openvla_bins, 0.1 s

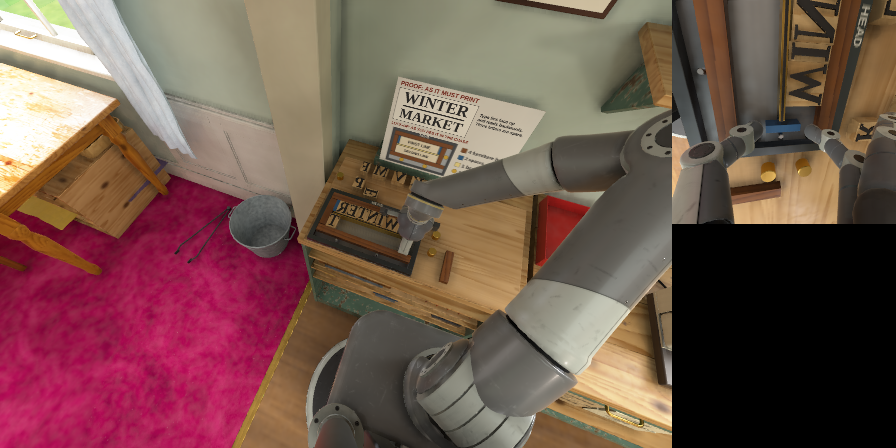R 232 35 934, 7 34 94, 37 -88 29, 56, tips 0 -41 176, 30 122 160, 0 39 178, -30 123 159. Base. Camera 878, 0 -50 -87

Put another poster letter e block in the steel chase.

130 124 130 130 129 128 95 128 128 128 128 129 127 128 128 128 128 128 128 128 128 128
